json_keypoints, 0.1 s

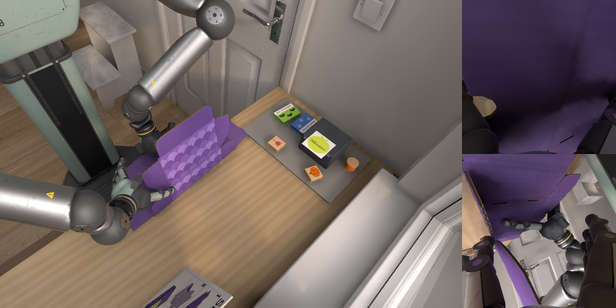R 469 24 870, -53 59 -60, -84 -47 28, 126, tips 0 -79 143, 23 74 147, 0 74 147, -23 74 147. L 397 127 733, 42 1 -91, 91 4 42, 126, tips 0 104 124, 23 -102 129, 0 -103 128, -23 -102 128. Base. Camera 903 -109 1608, -38 41 -83, 69 72 5
{"right": {"points": [533.0, -47.4, 942.2, 529.9, 58.6, 850.1, 407.7, -10.6, 890.3], "thumb": [0.0, -78.6, 143.4], "index": [23.0, 73.9, 146.7], "middle": [0.0, 73.7, 146.7], "ring": [-23.0, 73.7, 146.7]}, "left": {"points": [346.6, 125.4, 841.9, 463.1, 129.4, 763.5, 330.5, 124.2, 702.3], "thumb": [0.0, 104.0, 123.7], "index": [23.0, -102.3, 128.5], "middle": [0.0, -102.6, 128.4], "ring": [-23.0, -102.5, 128.5]}, "base": [0.0, 0.0, 0.000]}

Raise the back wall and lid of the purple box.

{"right": {"points": [507.1, -47.9, 925.8, 502.6, 58.0, 833.7, 381.2, -12.0, 874.9], "thumb": [0.0, -74.7, 145.3], "index": [23.0, 73.5, 146.7], "middle": [0.0, 73.6, 146.8], "ring": [-23.0, 73.6, 146.8]}, "left": {"points": [350.2, 125.9, 837.3, 462.3, 129.6, 752.6, 326.5, 125.4, 698.8], "thumb": [0.0, 99.4, 126.5], "index": [23.0, -102.6, 128.2], "middle": [0.0, -102.2, 128.4], "ring": [-23.0, -102.6, 128.4]}, "base": [0.1, -0.1, -0.001]}
